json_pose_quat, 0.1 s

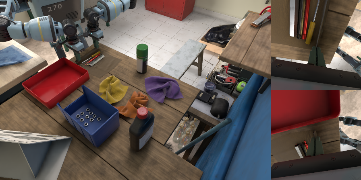R 463 -88 44, -3 -1 -100, -96 -29 3, 2. L 413 62 45, -4 -2 -100, -95 -30 4, 2. Base. Camera 1390 -309 750, -54 38 -75, 58 81 -1
{"right": {"position": [0.463, -0.088, 0.044], "rotation": [0.013, 0.803, -0.596, -0.010], "gripper": 0.002}, "left": {"position": [0.413, 0.062, 0.045], "rotation": [0.019, 0.806, -0.592, -0.012], "gripper": 0.002}, "base": [0.000, 0.000, 0.000]}

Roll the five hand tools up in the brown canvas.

{"right": {"position": [0.473, -0.085, 0.050], "rotation": [0.033, 0.802, -0.596, -0.021], "gripper": 0.005}, "left": {"position": [0.424, 0.065, 0.051], "rotation": [0.038, 0.805, -0.591, -0.025], "gripper": 0.005}}
